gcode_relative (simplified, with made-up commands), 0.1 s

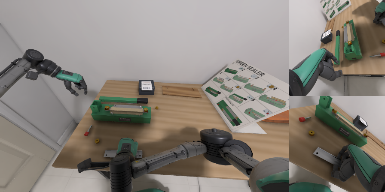R 316 39 3, 2 10 -99, 98 -20 0, 12, tips 17 27 106, 17 66 108, 7 43 71, -10 40 63, -21 40 57. L 616 253 143, 0 0 -100, -20 98 0, 14, tips 15 -26 124, 15 -67 126, 6 -44 75, -10 -40 66, -21 -39 60. Base. Head -10 33. Camera 149 -15 490, 74 -15 -66, -17 -98 2

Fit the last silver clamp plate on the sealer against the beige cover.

T1 G91 G1 X7.7 Y-0.4 Z5.3 A-0.1 B-0.5 C0.0 S0.0
T1 M100 (ring) 0.1 -0.4 -1.5
T1 M100 (little) -0.4 -0.1 -1.6
T2 G91 G1 X0.0 Y0.0 Z0.0 A0.0 B0.0 C0.0 S14.6
